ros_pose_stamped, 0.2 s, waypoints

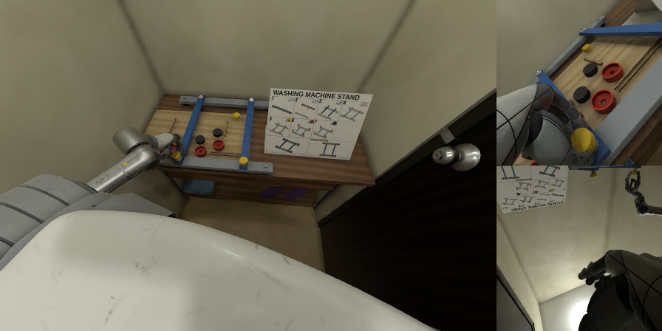R 78 -289 192, 44 -35 82, 51 85 9, 104, tips 9 -10 133, 25 112 135, 7 113 135, -11 113 131. L 408 493 84, -1 1 -100, -100 -5 1, 27, tips 15 -29 134, 26 -72 135, 6 -72 135, -11 -44 66. Base. Camera 112 28 718, 49 20 -85, 38 -93 0
right_pose: {position: {x: 0.0784, y: -0.2895, z: 0.1925}, orientation: {x: 0.119, y: 0.271, z: -0.244, w: 0.924}}
right_gripper: {position: 0.1037}
right_thumb: {thumb_x: 0.0087, thumb_y: -0.0101, thumb_z: 0.1330}
right_index: {index_x: 0.0249, index_y: 0.1124, index_z: 0.1349}
right_middle: {middle_x: 0.0065, middle_y: 0.1128, middle_z: 0.1353}
right_ring: {ring_x: -0.0114, ring_y: 0.1132, ring_z: 0.1313}
left_pose: {position: {x: 0.4079, y: 0.4926, z: 0.0843}, orientation: {x: -0.723, y: 0.691, z: 0.006, w: 0.003}}
left_gripper: {position: 0.0271}
left_thumb: {thumb_x: 0.0150, thumb_y: -0.0289, thumb_z: 0.1338}
left_index: {index_x: 0.0263, index_y: -0.0724, index_z: 0.1352}
left_middle: {middle_x: 0.0060, middle_y: -0.0720, middle_z: 0.1347}
left_ring: {ring_x: -0.0110, ring_y: -0.0435, ring_z: 0.0659}
base: {forward: 0.0000, left: 0.0000, turn_left: 0.000}

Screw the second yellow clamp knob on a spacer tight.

right_pose: {position: {x: 0.0789, y: -0.2897, z: 0.1924}, orientation: {x: 0.119, y: 0.271, z: -0.244, w: 0.923}}
right_thumb: {thumb_x: 0.0088, thumb_y: -0.0099, thumb_z: 0.1331}
right_index: {index_x: 0.0249, index_y: 0.1122, index_z: 0.1349}
right_middle: {middle_x: 0.0065, middle_y: 0.1127, middle_z: 0.1354}
right_ring: {ring_x: -0.0114, ring_y: 0.1130, ring_z: 0.1314}
left_pose: {position: {x: 0.4084, y: 0.4922, z: 0.0854}, orientation: {x: -0.705, y: 0.709, z: 0.003, w: 0.001}}
left_gripper: {position: 0.0127}
left_thumb: {thumb_x: 0.0175, thumb_y: -0.0581, thumb_z: 0.1233}
left_index: {index_x: 0.0233, index_y: -0.0572, index_z: 0.1311}
left_middle: {middle_x: 0.0060, middle_y: -0.0584, middle_z: 0.1297}
left_ring: {ring_x: -0.0110, ring_y: -0.0445, ring_z: 0.0629}
base: {forward: -0.0001, left: 0.0000, turn_left: 0.000}
